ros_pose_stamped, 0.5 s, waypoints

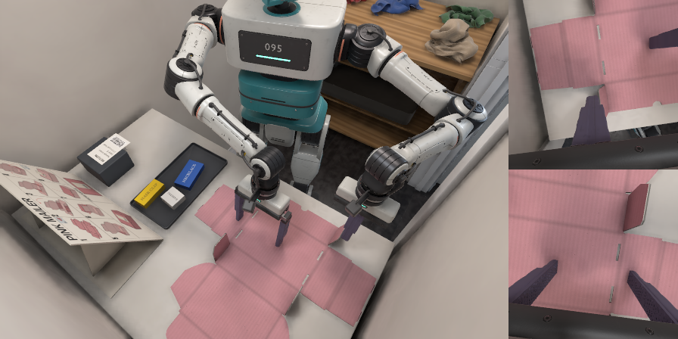R 526 70 16, 16 -5 -99, -31 -95 0, 127. L 500 302 70, 13 -7 -99, -32 -95 2, 0. Base. Camera 881 198 800, -56 -21 -80, -31 95 -3
right_pose: {position: {x: 0.5263, y: 0.0696, z: 0.0164}, orientation: {x: 0.984, y: -0.157, z: 0.084, w: 0.014}}
right_gripper: {position: 0.1267}
left_pose: {position: {x: 0.5002, y: 0.3016, z: 0.0699}, orientation: {x: 0.985, y: -0.159, z: 0.070, w: 0.022}}
left_gripper: {position: 0.0000}
base: {forward: 0.0000, left: 0.0000, turn_left: 0.000}

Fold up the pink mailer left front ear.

right_pose: {position: {x: 0.5270, y: 0.0694, z: -0.0006}, orientation: {x: 0.984, y: -0.156, z: 0.083, w: 0.027}}
right_gripper: {position: 0.1280}
left_pose: {position: {x: 0.4850, y: 0.2479, z: 0.0417}, orientation: {x: 0.980, y: -0.150, z: 0.053, w: 0.123}}
base: {forward: 0.0000, left: 0.0001, turn_left: 0.000}
